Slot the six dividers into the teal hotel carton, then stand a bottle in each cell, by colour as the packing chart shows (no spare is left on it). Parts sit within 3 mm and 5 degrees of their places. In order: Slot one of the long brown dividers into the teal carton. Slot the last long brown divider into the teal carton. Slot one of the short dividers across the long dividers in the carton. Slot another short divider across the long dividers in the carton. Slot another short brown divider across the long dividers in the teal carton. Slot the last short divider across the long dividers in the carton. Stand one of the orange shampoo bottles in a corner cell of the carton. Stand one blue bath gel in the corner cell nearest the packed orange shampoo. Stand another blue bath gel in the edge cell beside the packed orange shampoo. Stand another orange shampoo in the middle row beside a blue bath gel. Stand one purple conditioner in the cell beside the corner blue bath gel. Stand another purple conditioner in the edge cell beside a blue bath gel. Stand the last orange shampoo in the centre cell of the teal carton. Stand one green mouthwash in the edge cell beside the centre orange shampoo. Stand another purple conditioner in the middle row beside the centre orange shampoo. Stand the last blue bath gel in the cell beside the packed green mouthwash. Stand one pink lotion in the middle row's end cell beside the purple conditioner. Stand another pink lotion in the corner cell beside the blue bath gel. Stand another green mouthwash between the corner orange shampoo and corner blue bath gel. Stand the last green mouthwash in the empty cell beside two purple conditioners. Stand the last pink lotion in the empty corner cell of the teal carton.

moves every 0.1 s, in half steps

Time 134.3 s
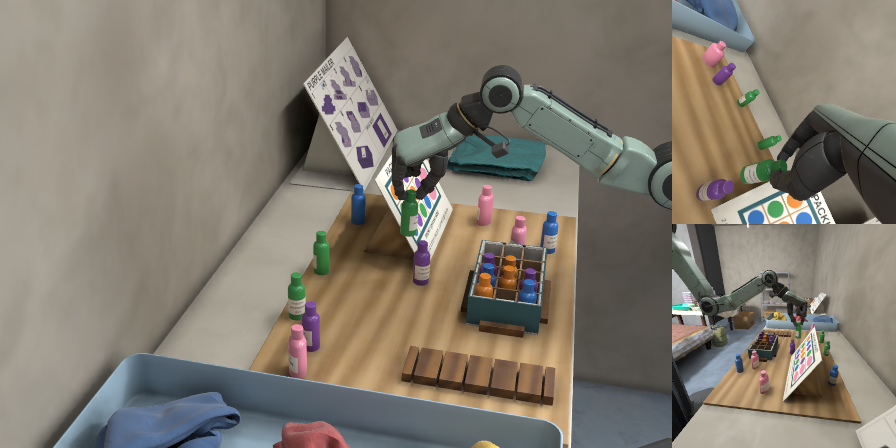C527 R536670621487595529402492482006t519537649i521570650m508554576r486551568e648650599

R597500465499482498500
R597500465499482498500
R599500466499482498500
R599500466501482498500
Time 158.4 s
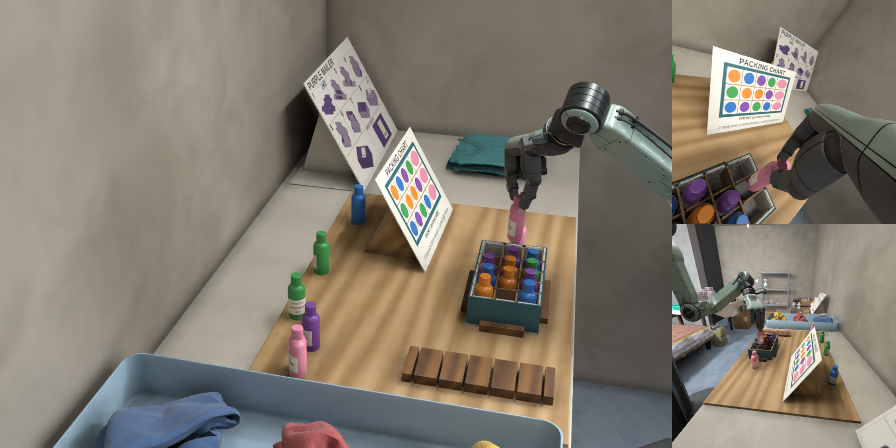C527 R586674625498600506466494594006t520537649i522571650m508554576r487551568e677660591

hold
R500500500
hold
R500502500
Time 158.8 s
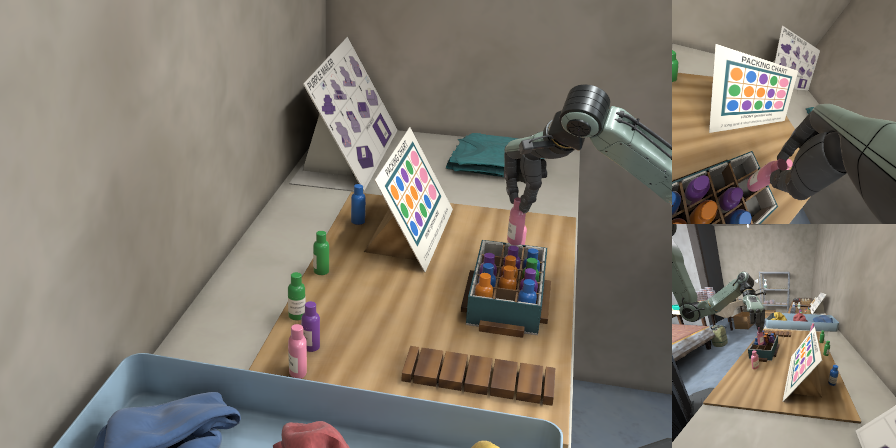C527 R586675625498600505466494594006t520537649i522571650m508554576r487551568e678660591

R499516502498506499500
R498534501498510499500
R498552501498508499500
R500564500
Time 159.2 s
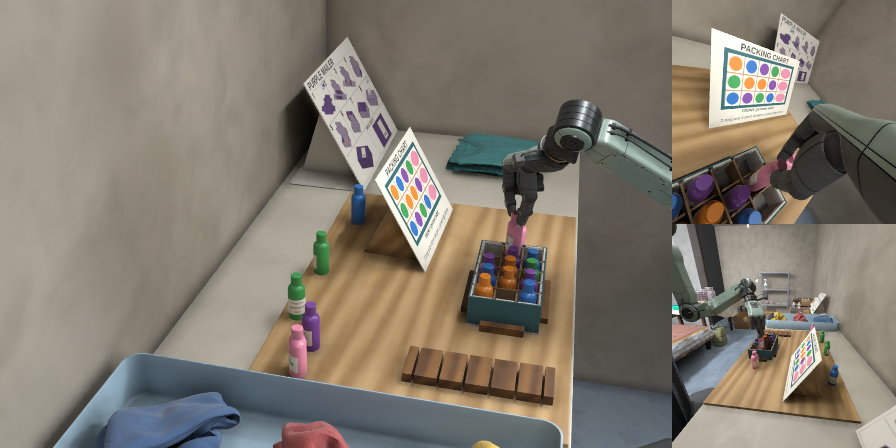C527 R586684625499600504471496596006t520537649i522571650m508554576r487551568e679660591

R502564499
R502554499
R500538500
R500524500t502510497i501491497r500501500
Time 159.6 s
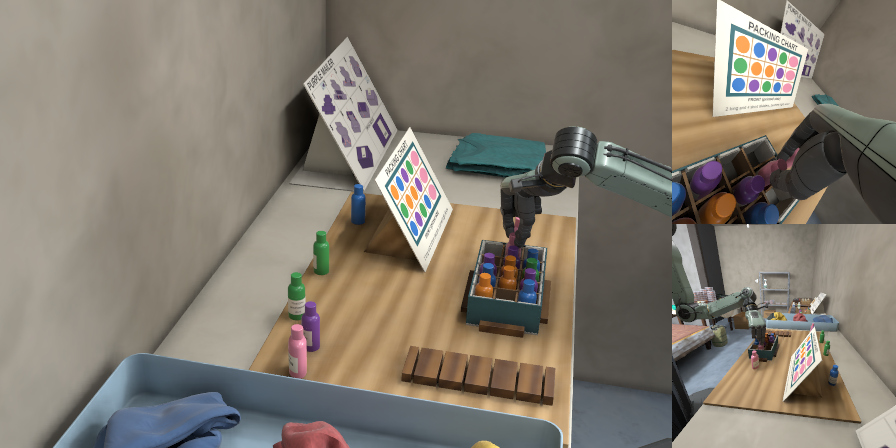C527 R586695625499600504471496596006t520537649i522571650m508554576r487551567e683660591

R500512500t501504499i501497499
R500506500t500499500i500501500r500499500
Rr500499500
Rt500499500
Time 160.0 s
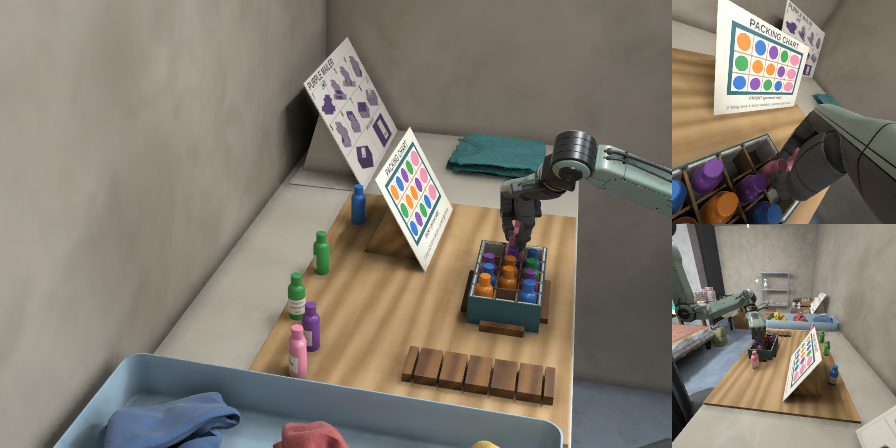C527 R586696625499600504471496596008t519536649i522573651m508554576r487550568e683660591

Rt500499500i500501500
Rt500497500i499503500
Rt500493500i498509500m500500502r500499503
Rt500495500i499507500m500497505r500499506
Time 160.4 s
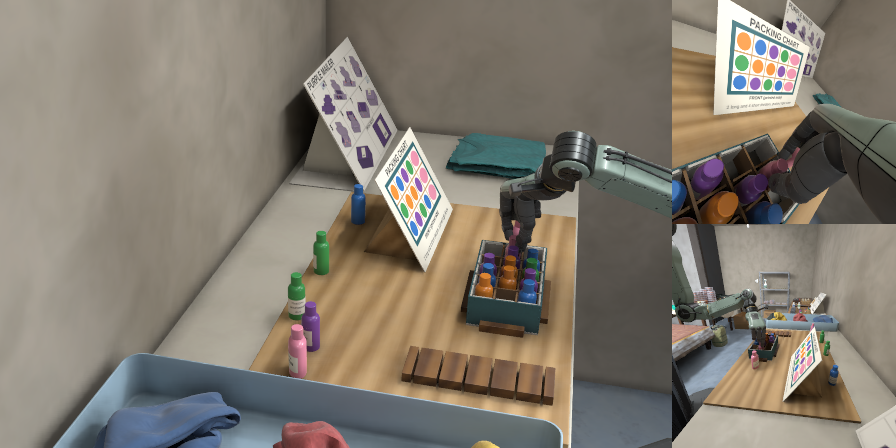C527 R586696625499600504471496596016t519531649i520579651m508553578r487550569e683660590

Rt500498500m500499508r500500508
R500498500t500502500m500500504r500499507
R500486500m500500503r500499505
R501472502m500500503r500499503
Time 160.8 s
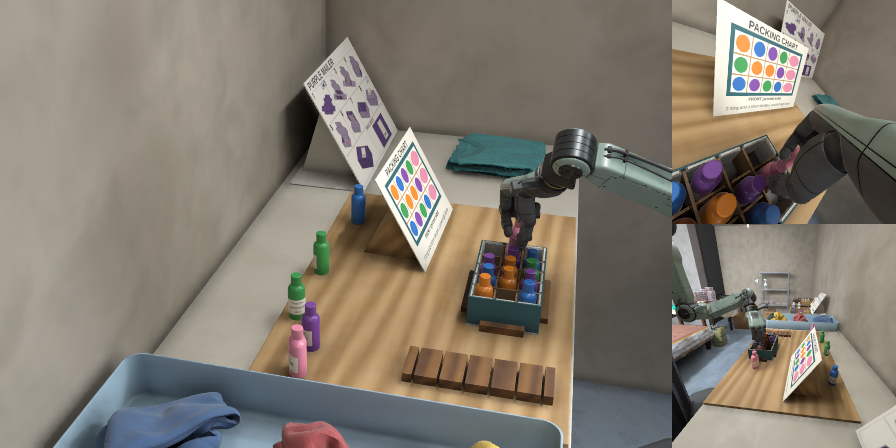C527 R586694625499600504471496596016t519531649i520581651m508552584r487548578e683660591

R504464514502502501500r500500502
R509464527502504501500m499500503
R517474551500506500500m499500503
R523486571500508500500
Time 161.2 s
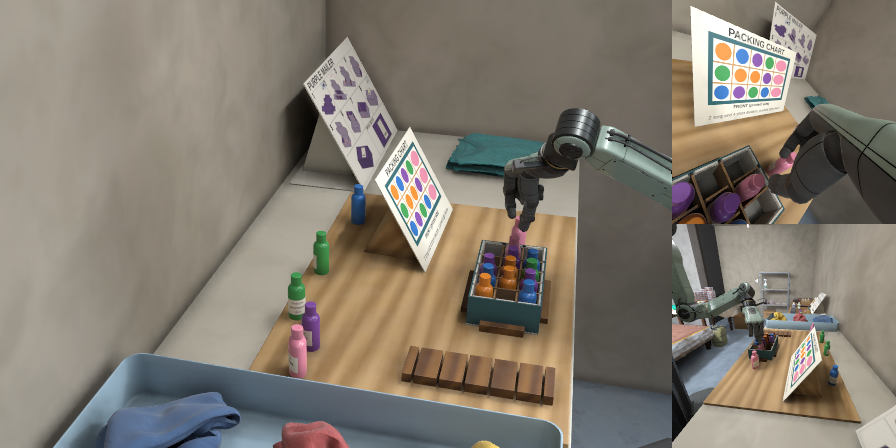C527 R589687633499600505474495597015t519532649i521581651m508552588r487549579e682660591

R524496576500508500500m500501502
R522504569502508501500
R515510548502506501500
R511512528
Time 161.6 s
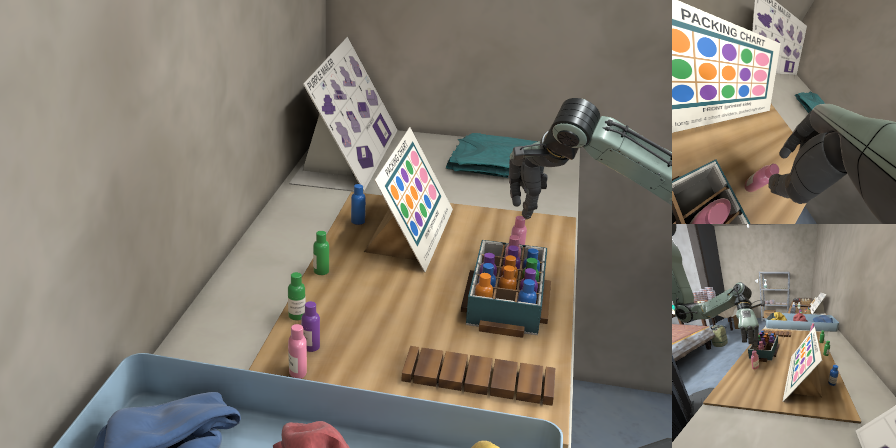C527 R593688646498600504479495598016t519532649i521581651m508552589r487549579e683660593

R505508512
hold
hold
R498514499
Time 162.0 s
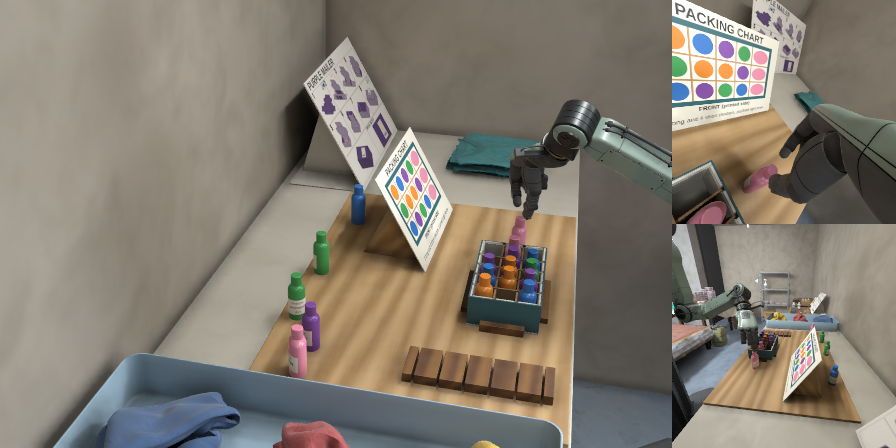C527 R593689647498600505479495598016t519532649i521581651m508552589r487549579e683660593

R498530499502502501500
R500534500
R500530500
R500518500
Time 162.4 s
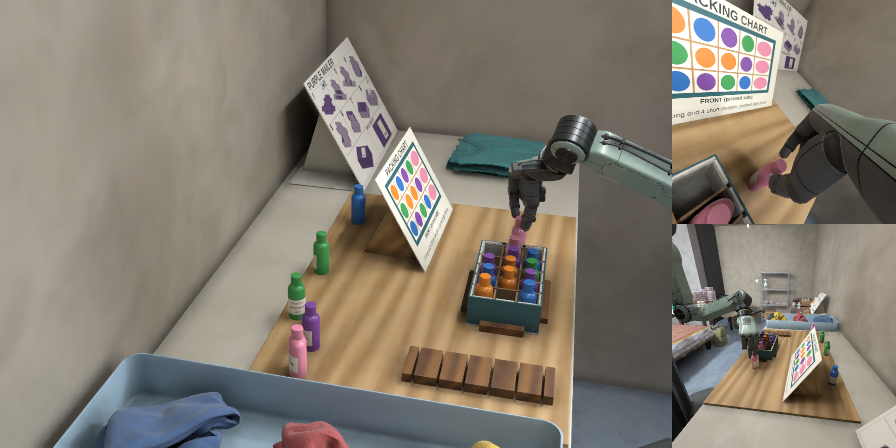C527 R593696647499600506480494598016t519532649i521581651m508552589r487549579e685661592

hold
hold
Rt500502500i500496500
Rt500505500i500493500
Rt500505500i500493500
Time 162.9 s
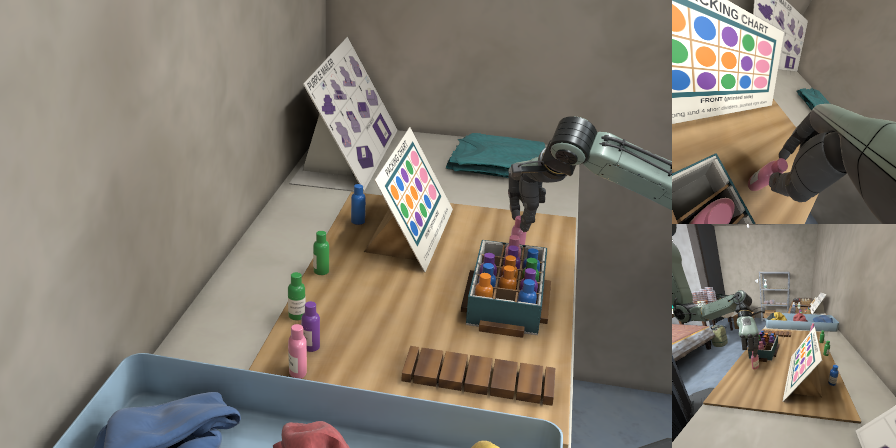C527 R593696647498600506480494598010t520535649i521576651m508552589r487549579e685661592

Rt500505500i501493500
Rt500505500i501493500
Rt500501500i501497499
Rt500506498i501493497m500500499r500500499
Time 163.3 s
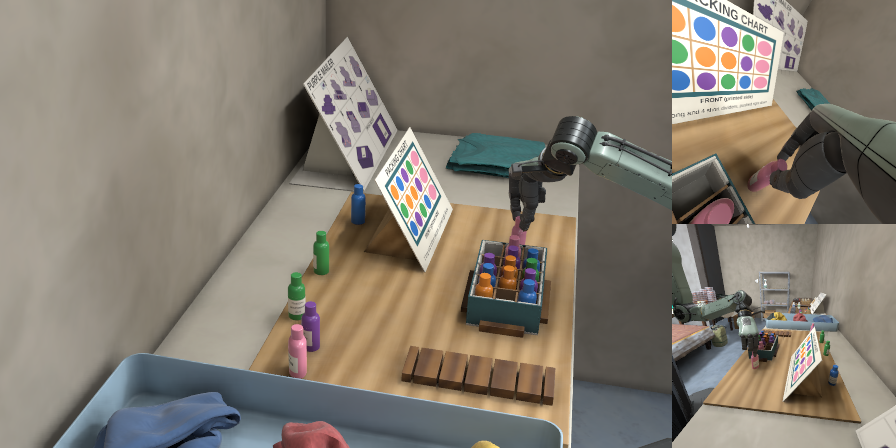C527 R593696647498600506480494598007t519536649i521572651m508553589r487549579e685661592

Rt501511497i502489496m500500496r500500496
R500498500t502514496i502487496
R500484500t502513496m500500496r500500496
R500464500t502514496m500500496r500500497
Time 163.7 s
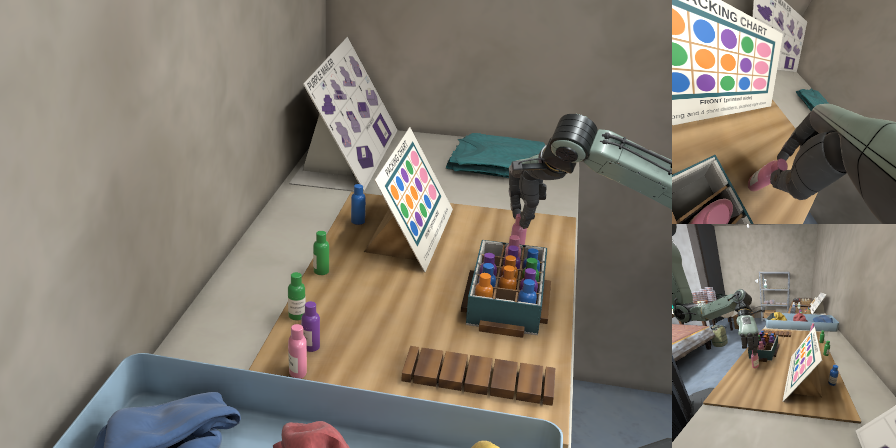C527 R593694647498600506480494598005t519538649i522571650m508553585r487549575e685661592

R501440498500498500500t502513496i502487496m500500496r500500497
R500420492499494498500m500500496r500501497
R502412478499492498500
R503416461500490500500m500500496r500501497
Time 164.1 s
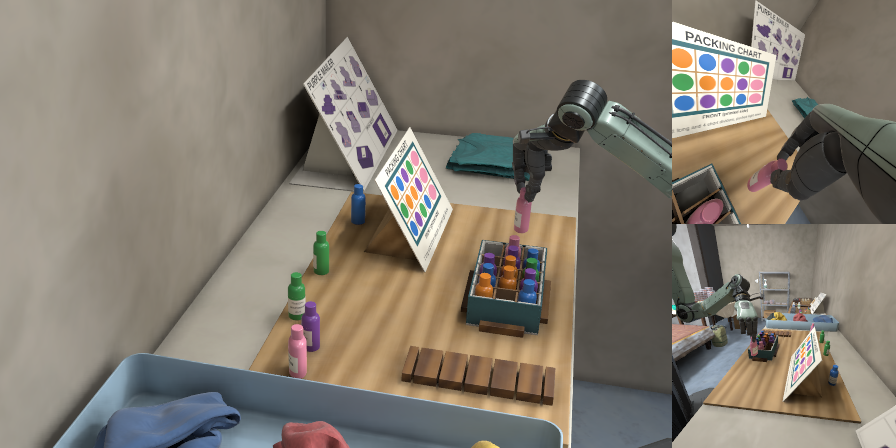C527 R594677644498600505476494597005t519538648i522572650m508553580r487550571e681660593

R505438439500490500500
R508464421501490498500m500501497r500501497
R509492417499490498500
R507512423498490499500
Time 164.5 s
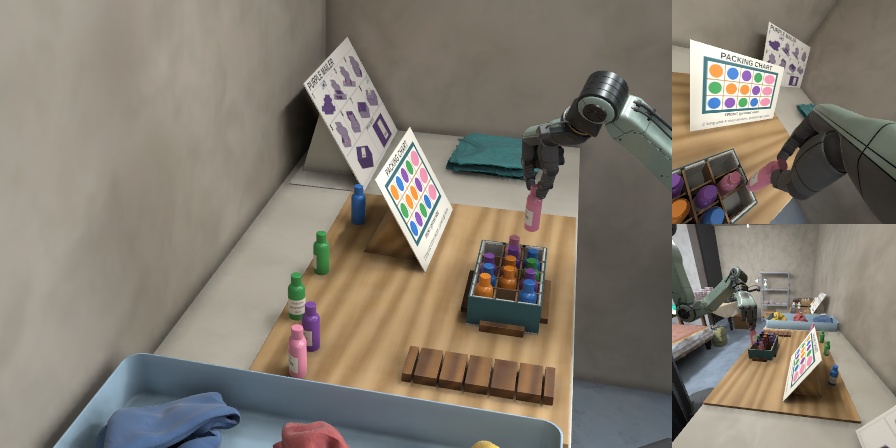C527 R595671628498600506468494595005t519538648i522572650m508554576r487551568e682660591

R505524447
R503526474
R500518492498498499500
hold
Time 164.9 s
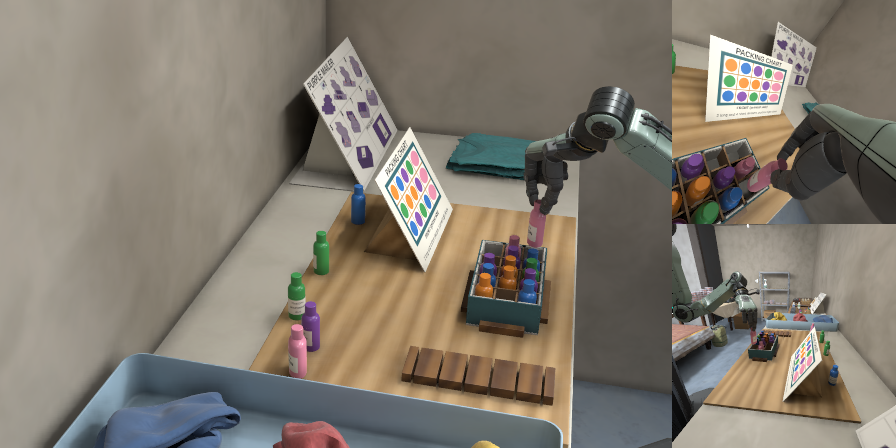C527 R595675622498600505466494594005t519538648i522571650m508554576r487551568e687661590

R500500500
hold
R501502498500502500500
R500518500502508499500t503513497i501487496m500500499r500501500
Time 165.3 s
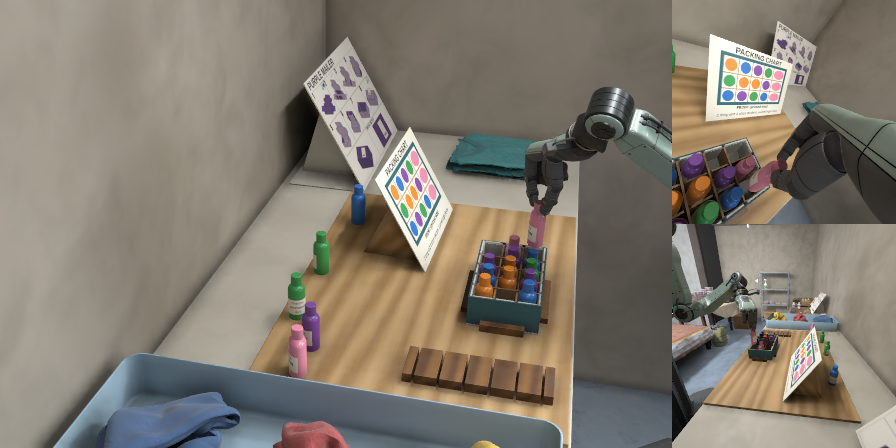C527 R596676622498600505467494594005t519538648i522571650m508554576r487551568e687661590

R500534500502514499500
R500552500
R500564500500504500500
R500564500
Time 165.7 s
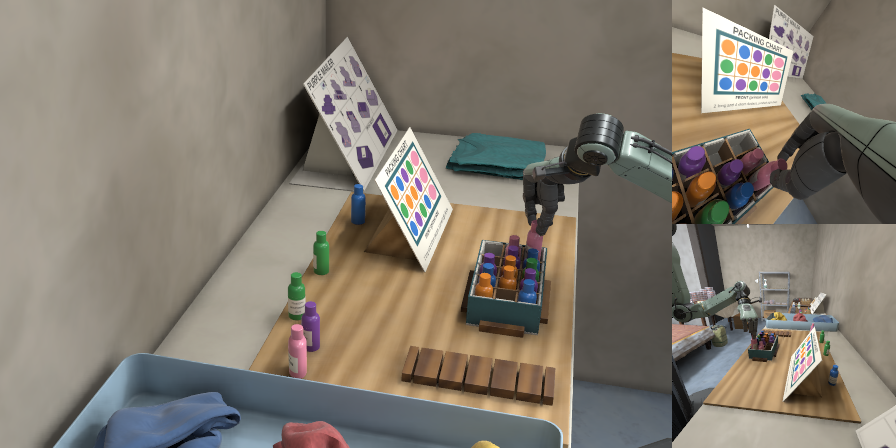C527 R596688622499600506473494596006t520538649i521571650m508554576r487552568e689661590

R501554498
R501538498
R500524500t502510497i502490497
R500512500t501503499i501497499
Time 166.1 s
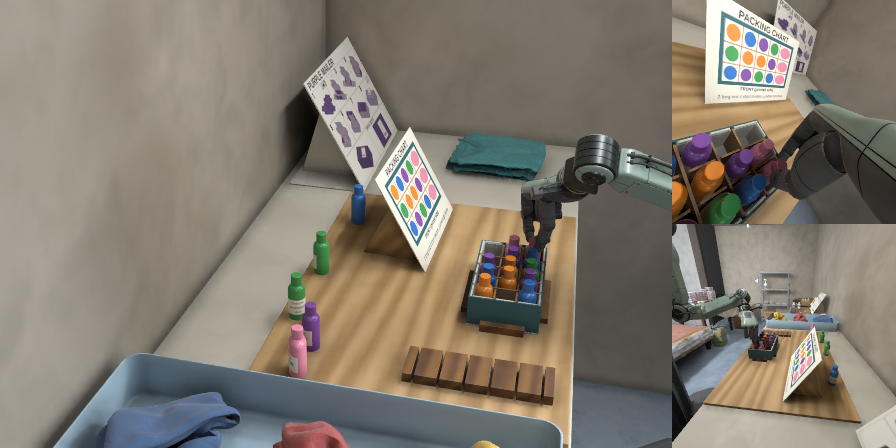C527 R595695622499600506473494596006t520537649i522572650m508554576r487552568e692661590

R502506501t500499500i500501500
hold
R500502500t500499500
Rt500499500i500501500
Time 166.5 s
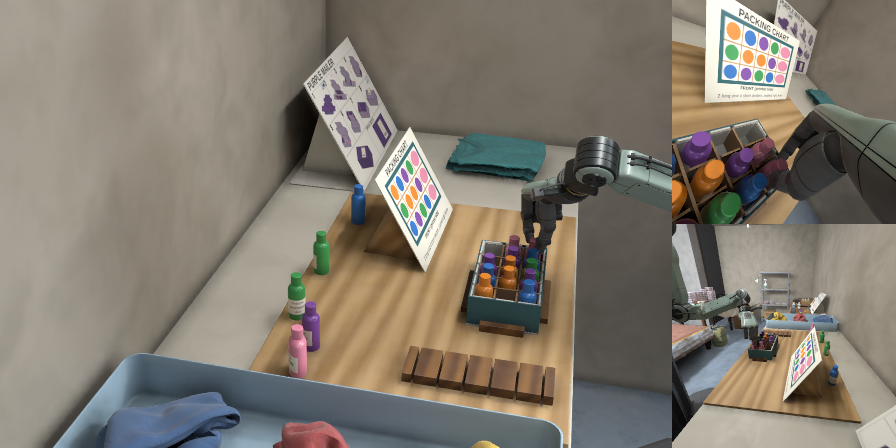C527 R596696622499600506473494596009t520536649i521573651m508554576r487552568e692661590

Rt500497500i499503500
Rt500493500i499508499m500499503r500499503
Rt500495500m500499505r500499506
Rt499498500m500499509r500499506
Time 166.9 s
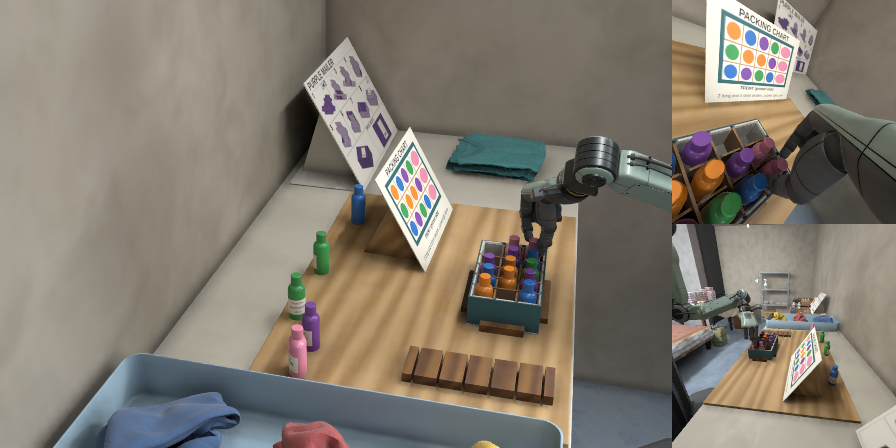C527 R596696622499600506473494596017t520530649i520581650m508553580r487550572e692661590

R500496500t500501500i500501500m500499508r500499506
R500482500t500501500m500501505r500498505
R496466501t500501500m500500503r500498505
R476450504m500500503r500499503
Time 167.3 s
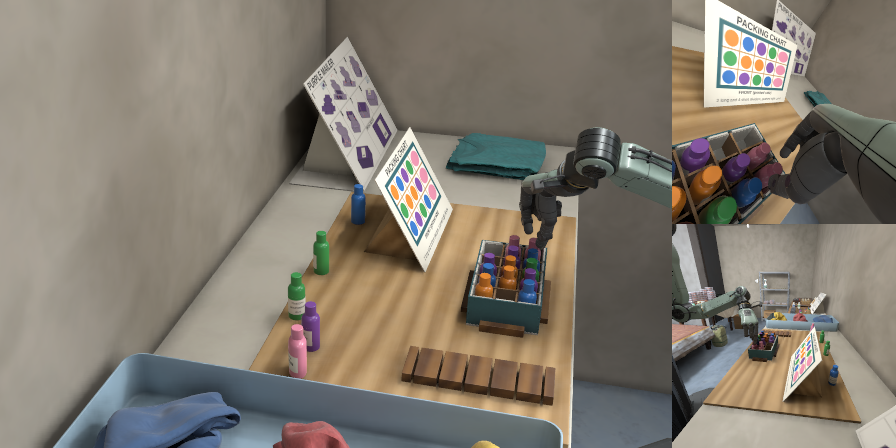C527 R595692622499600506473493596017t520531649i521581650m508553586r487548578e691661590

R454440508499498502500m500500503
R430442513499494504500
R412452517499492504500
R403458518497494503500
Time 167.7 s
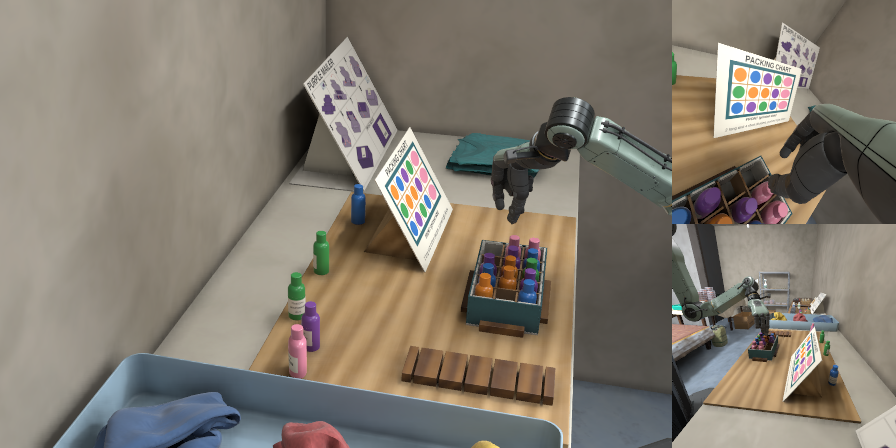C527 R578679625496600505469494595016t520531649i521581650m508552589r487548580e675659591

R401464518496494505500
R401466520498492508500
R401466518498492508500
R401466520498492508500
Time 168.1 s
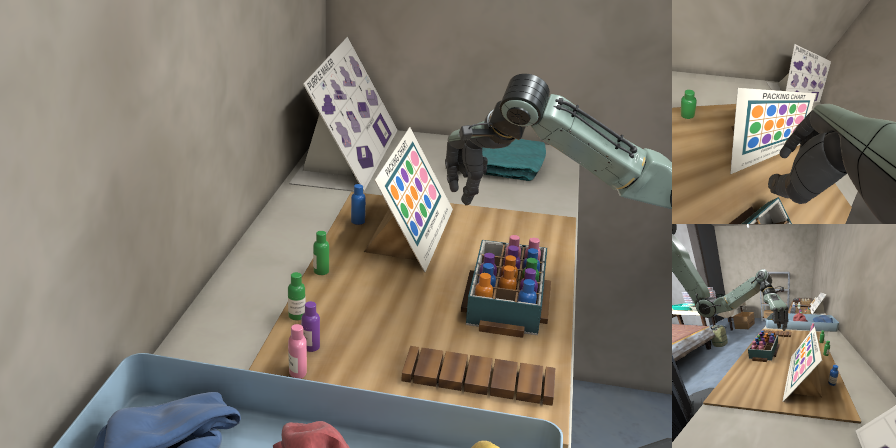C527 R556671629492600502464495593016t520531649i521581650m508552589r487548580e655654593

R401468520496492507500
R399468517496492507500
R399468517498492508500
R401468518498492508500
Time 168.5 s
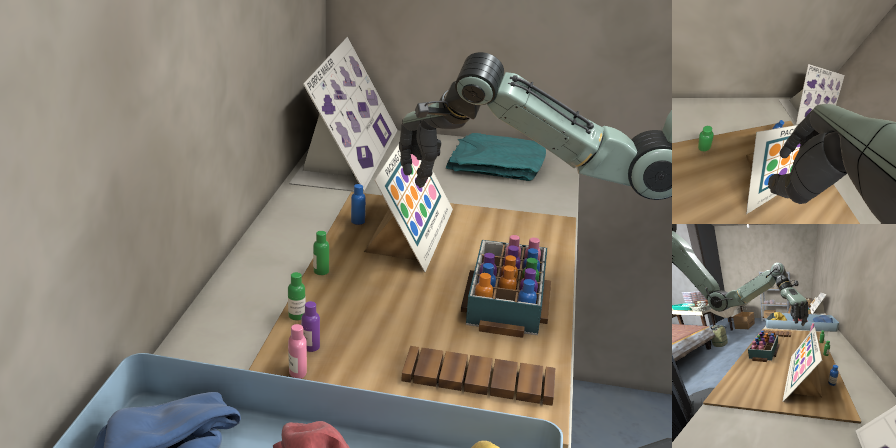C527 R534664633488599499459496591016t520531649i521581650m508552589r487548580e637645597

R401470518498492508500
R406474517498494508500
R412478517498496506500
R434490512
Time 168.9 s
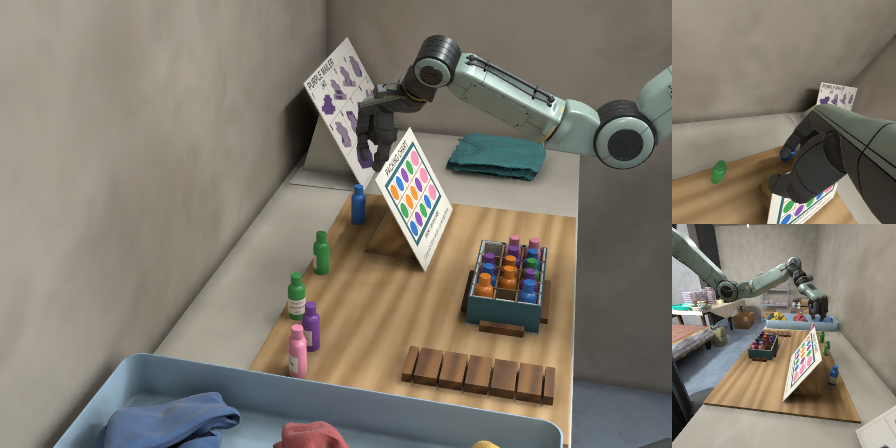C527 R514659637486599497455496589016t520531649i521581650m508552589r487548580e622632601

R461500506
R483504501
hold
R502502499499500502500
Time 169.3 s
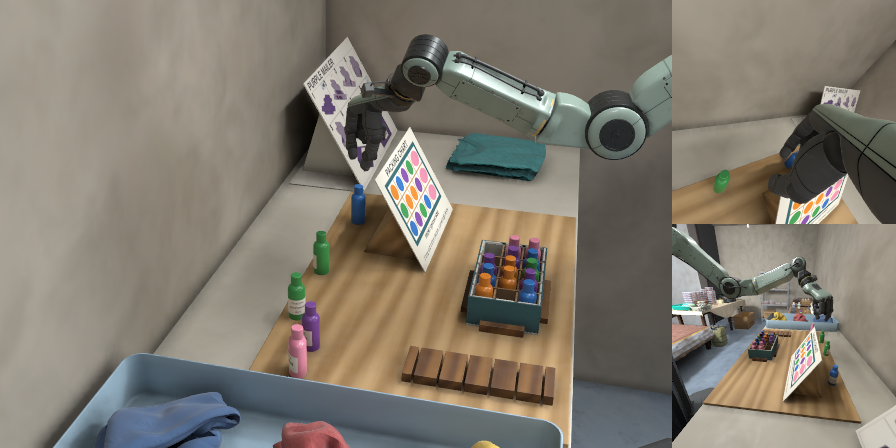C527 R510659638485599497455496589016t520531649i521581650m508552589r487548580e618628602

hold
R500502500 B501500500
B509500500
B522500501
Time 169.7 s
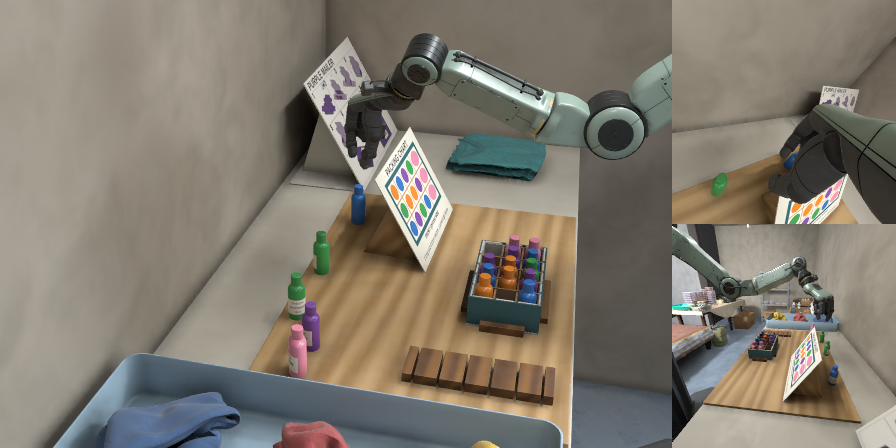C527 R509658641484599497457496590016t520531649i521581650m508552589r487548580e617629602

B535500507
B540501513
B537501513
B526502511
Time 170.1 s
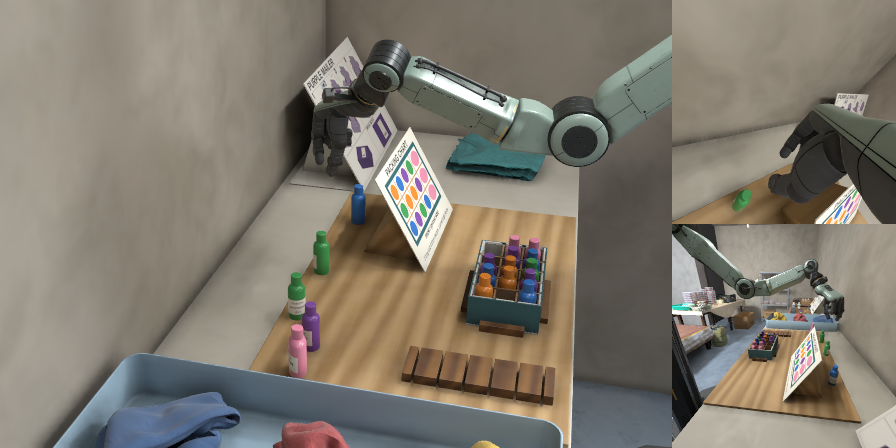C527 R492660633485599497457496590016t520531649i521581650m508552589r487548580e602629596

B512501510
hold
hold
hold
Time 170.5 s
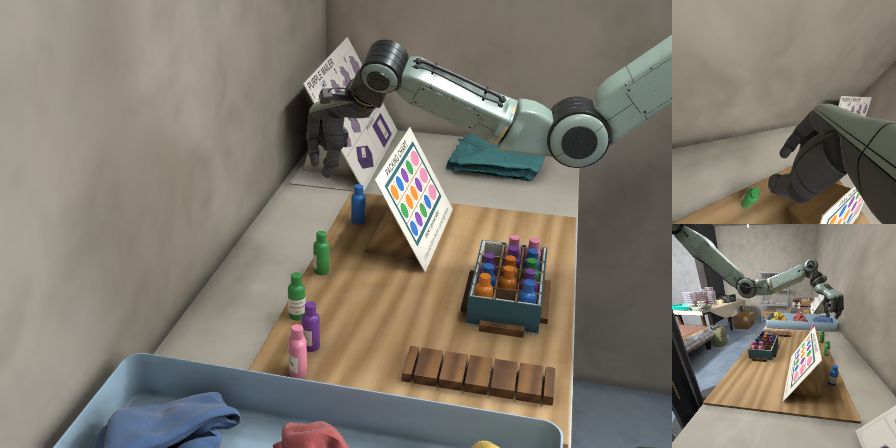C527 R492659629484599497455496589016t520531649i521581650m508552589r487548580e599629593

hold
hold
hold
hold
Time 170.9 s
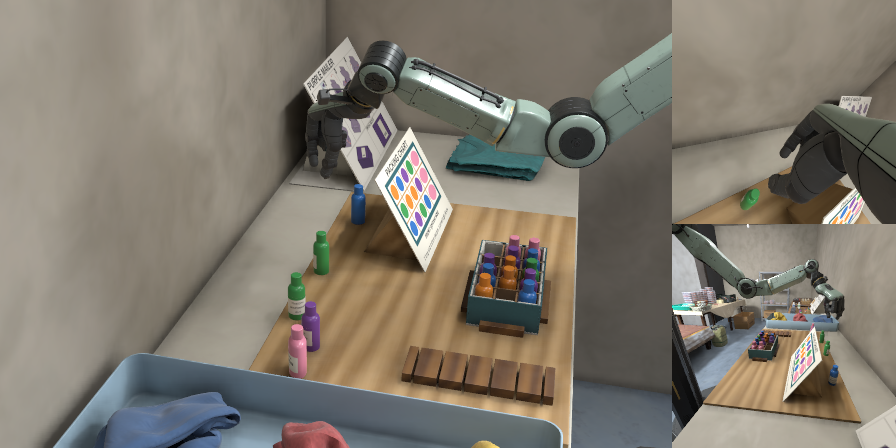C527 R491659630484599497455496589016t520531649i521581650m508552589r487548580e599629594

hold
hold
R500514500 B500500500
R502530501
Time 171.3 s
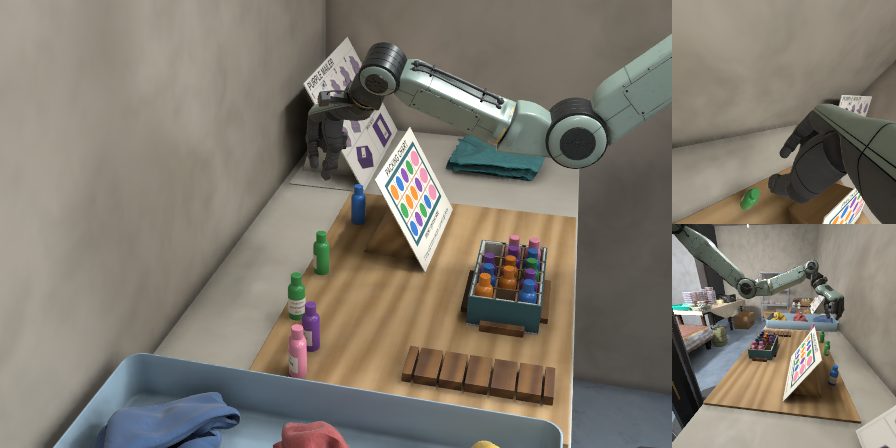C527 R491661630485599497455496589016t520531649i521581650m508552589r487548580e600629594

R502552501
R502568501
R501584498
R501590498
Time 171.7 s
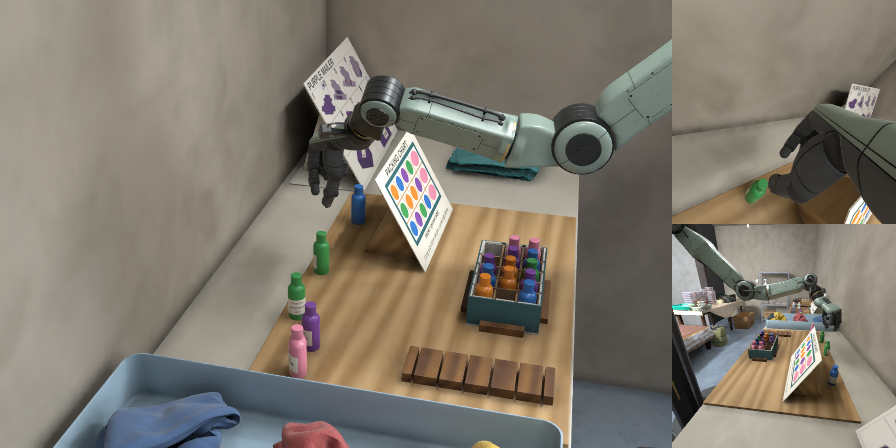C527 R492677630485599497455496589016t520531649i521581650m508552589r487548580e602631593

R500586500
R500572500
R502552501
R500536500
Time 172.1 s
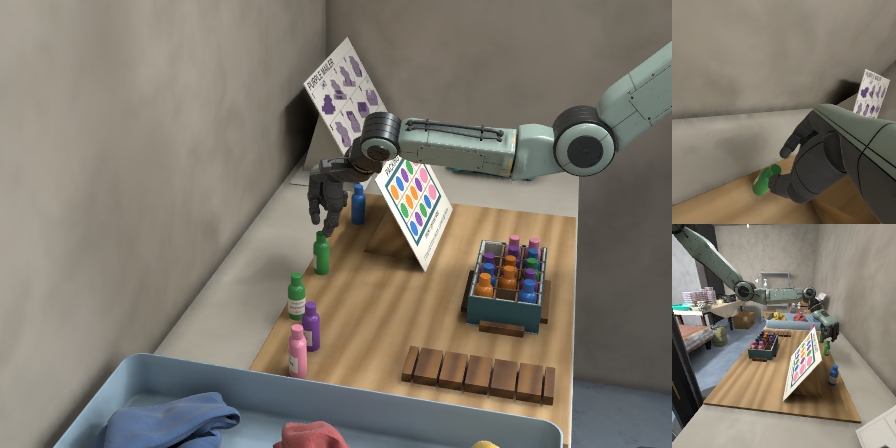C527 R492692630485599497455496589016t520531649i521581650m508552589r487548580e603632593

R500530500
R500528500
R500518500
hold
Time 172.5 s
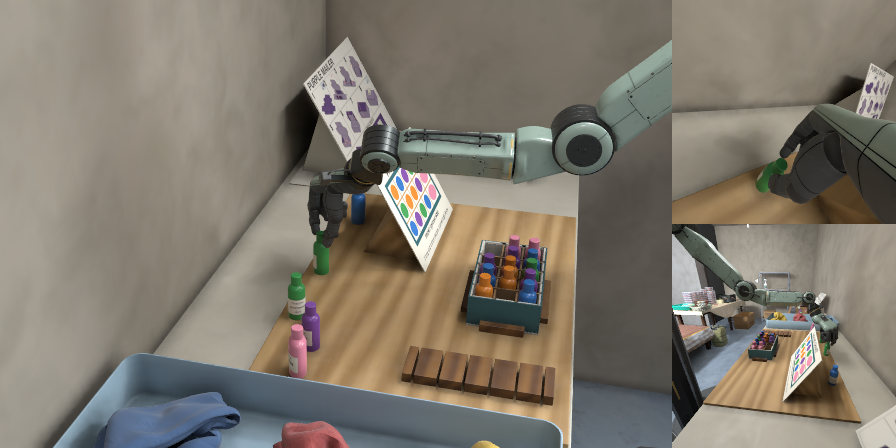C527 R492697630484599497455496589016t520531649i521581650m508552589r487548580e602632593

hold
Rt500502500
Rt500505500i500496500
Rt500505500
Rt500505500i500496500
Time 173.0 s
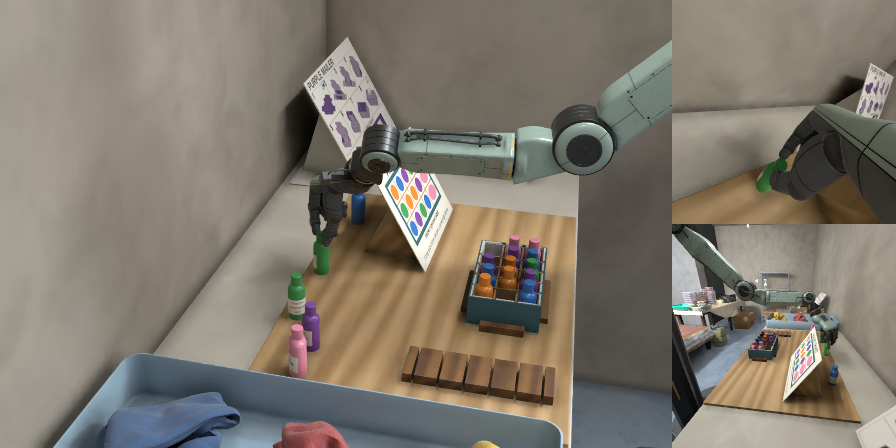C527 R492697630484599497455496589010t520536649i521578650m508552589r487548580e603632593

Rt499505500i500496500
Ri500496500
Rt500505500i501496500
Rt501503499i501498499
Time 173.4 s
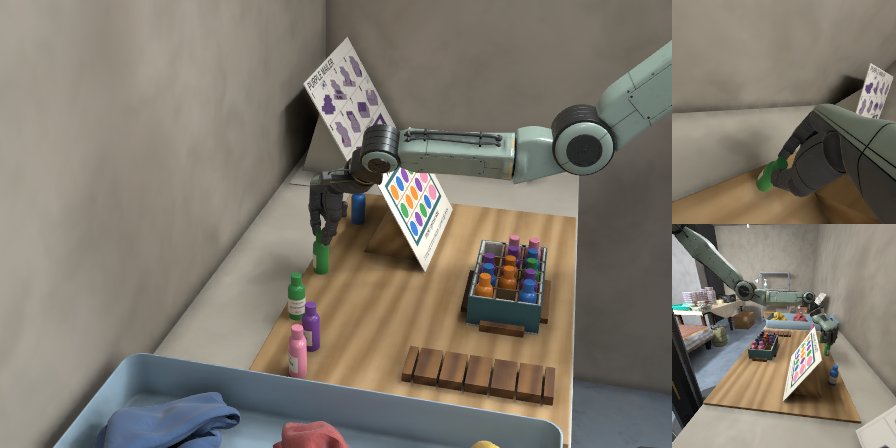C527 R492697630484599497455496589005t519539649i521575650m508553589r487548580e603632593

Rt501508497i501493498m500500498r500500498
Rt501512496i501489496m500500496r500500496
R500496500i501488496
R500482500m500500496r500500496
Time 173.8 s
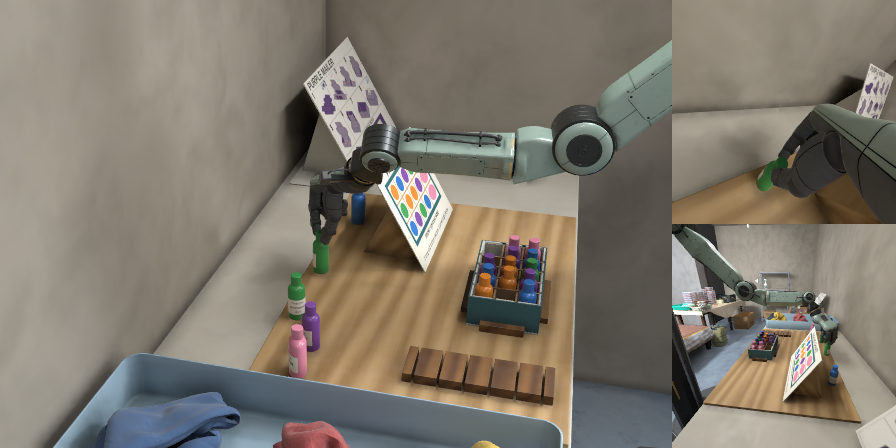C527 R492696630484599497455496589004t520541648i521574649m508553585r487548576e603632593

R501464498t501512497i502489497m500500496r500500497
R505440497m500500496r500500497
R512418495m500500496r500501497
R527414487
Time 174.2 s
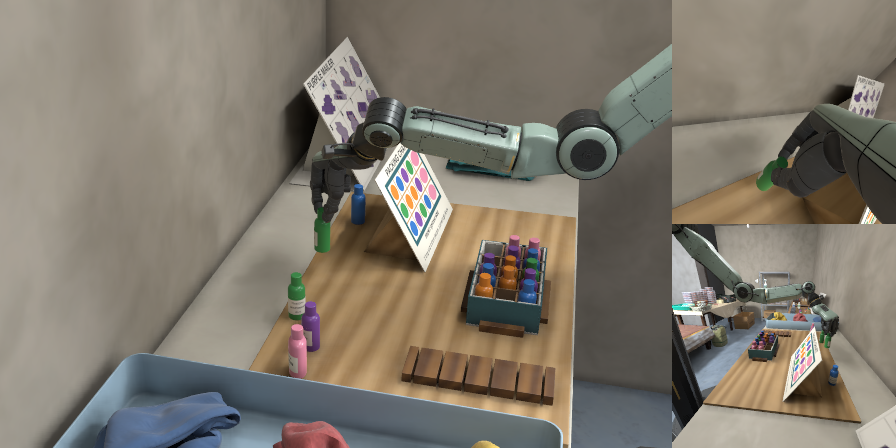C527 R493681629484599497455495589004t520541649i521575650m508553580r487549571e604634593

R542420477m500500497r500501497
R559434469m500500497r500501497
R573450463
R583470455m500501498r500501498
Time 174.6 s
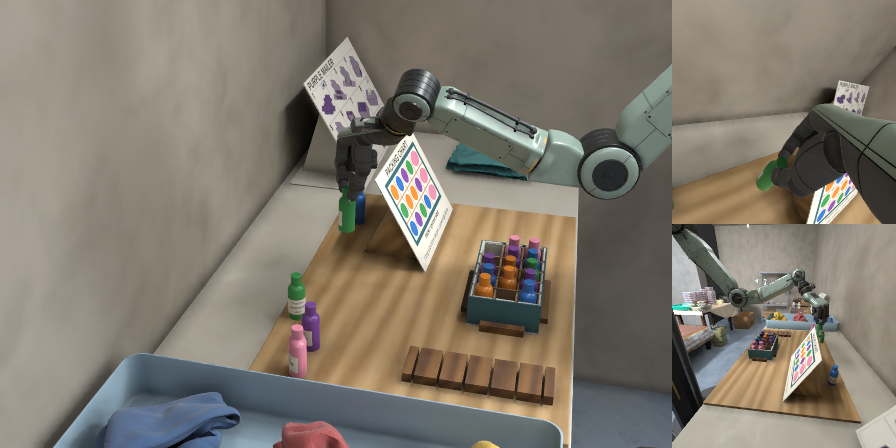C527 R507668622483599497455495589004t520541649i521575650m508553577r487550568e613641590

R590482453
R595492452
R593494450
R593496450
